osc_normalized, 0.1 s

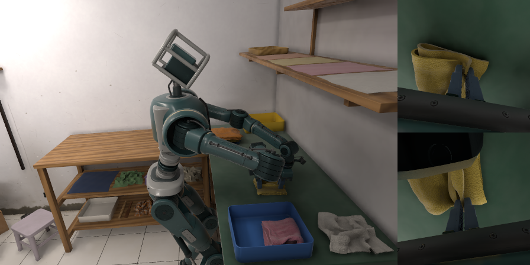R 375 -88 36, 10 14 -99, -10 -98 -15, 5. L 472 -103 32, -7 17 -98, -12 -98 -16, 8. Base. Camera 40 -1087 723, 6 93 -36, 99 -9 -7

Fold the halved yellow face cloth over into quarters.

[0.000, -0.010, 0.008, 0.000, 0.000, 0.000, 0.73, -0.003, -0.007, 0.003, 0.000, 0.000, 0.000, 0.58, 0.000, 0.000, 0.000]
